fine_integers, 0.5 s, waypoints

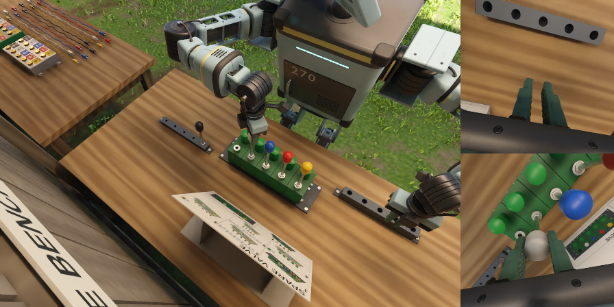R 400 -67 236, -1 2 -100, 61 80 1, 30. L 373 408 171, 0 -1 -100, 1 100 -1, 14. Base. Camera 811 170 904, -41 -33 -85, -59 81 -3
39975,-6666,23594,-10001,-29623,-274,2963,37314,40834,17065,91,31390,-121,1416,0,0,0

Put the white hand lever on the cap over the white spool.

40054,-6794,23374,-20753,-23353,-60,0,37370,40815,17061,90,31394,-118,1416,14,-4,-1
